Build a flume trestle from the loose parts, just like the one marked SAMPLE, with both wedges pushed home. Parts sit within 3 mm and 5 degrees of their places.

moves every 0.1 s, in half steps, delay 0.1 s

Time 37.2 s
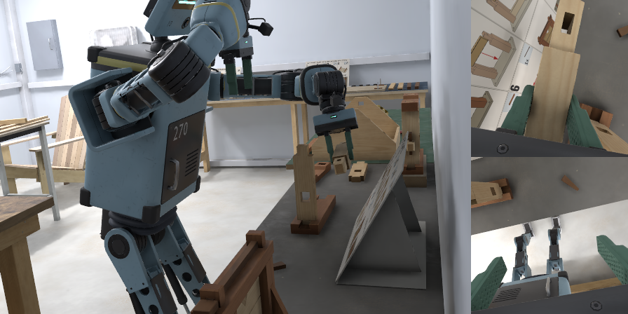C512 R504534588500600501468501405110e474515528 L565589603504590458404515523038e547545702

B505532500
B505529501
B504527501
B504525500
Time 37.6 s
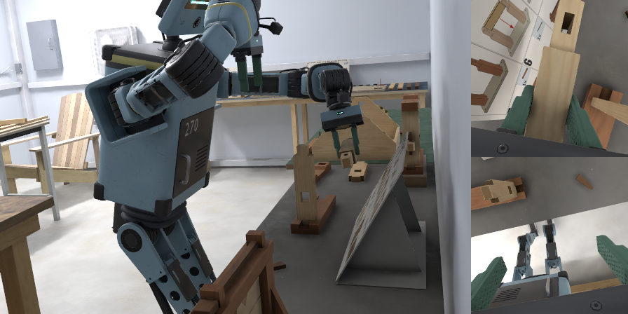C512 R510534601500600501468501405110e480515540 L571589615504590458404515523038e553545714

B504522500
B503519500
B503517500
B502515500
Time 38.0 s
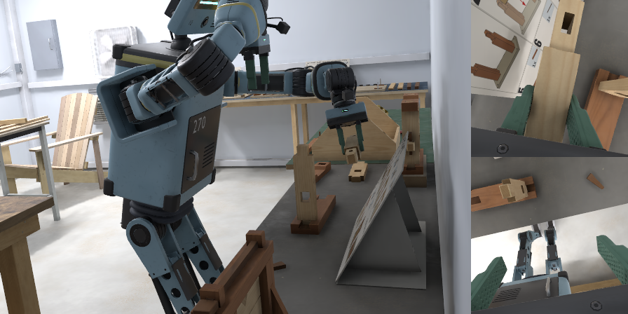C512 R515534609500600501468501405110e484515548 L576589624504590458404515523038e558545722

B502512500
B501508500
B501505500
hold
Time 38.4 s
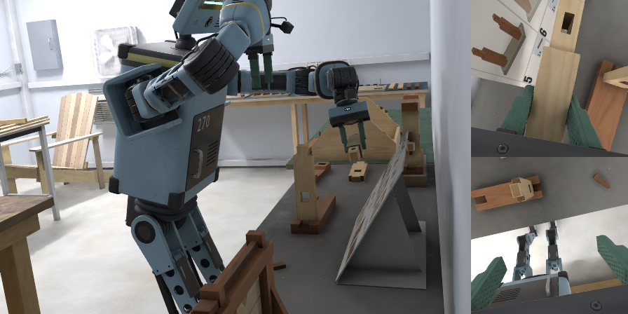C512 R517534613500600501468501405110e486515551 L578589628504590457404515523038e559545726

hold
hold
hold
hold
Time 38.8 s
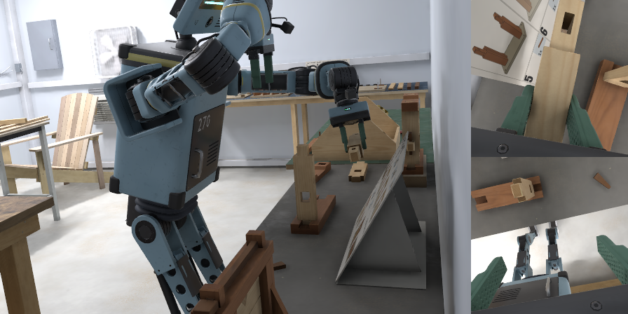C512 R517534613500600501468501405110e486515551 L578589628504590458404515523038e559545726

R510514510517500484460e470506476 L492510518501502504500
R523530519534500470460e447528455 L480522537502502508500
R529542526544500461460e441556450 L469538561505504511500
R536552533546500459460 L462550576505508513500
